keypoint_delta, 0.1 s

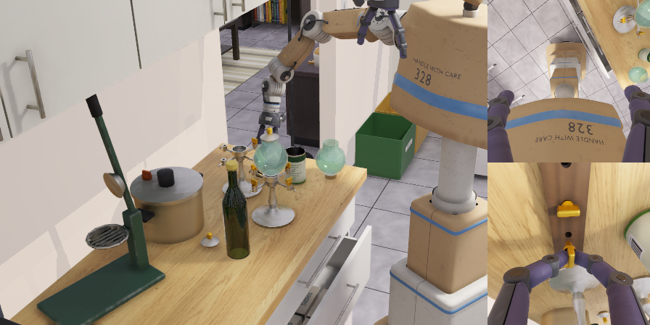R 20 1013 2025, -16 94 -31, 73 -10 -68, 1, tips 0 -7 145, 0 10 146. L 308 476 1498, 0 100 0, -53 0 85, 126, tips 0 75 146, 0 -74 147. Base. Camera 1082, -3 46 89, 100 6 0

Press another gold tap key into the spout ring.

R501444489501504512489504514t500528481i500458470 L501500500500499500500500500 B500500500
